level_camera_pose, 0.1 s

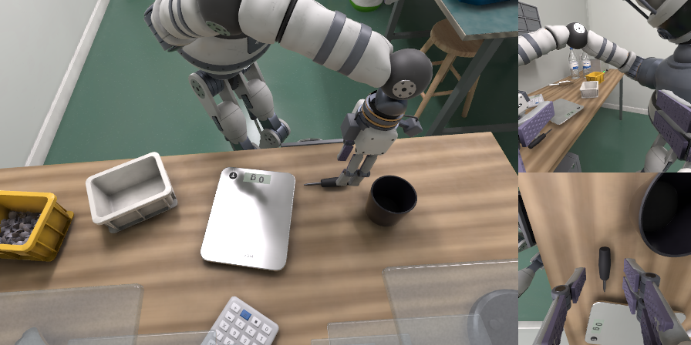R 149 526 349, -17 99 -1, 3 0 -100, 50. L 201 332 664, -91 7 -40, -40 4 92, 120. Camera 978, -5 84 54, 100 6 0
R537632337483599499503500400050 L550583416409507460460504592120

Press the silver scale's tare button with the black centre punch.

R537632337483599500503500400050
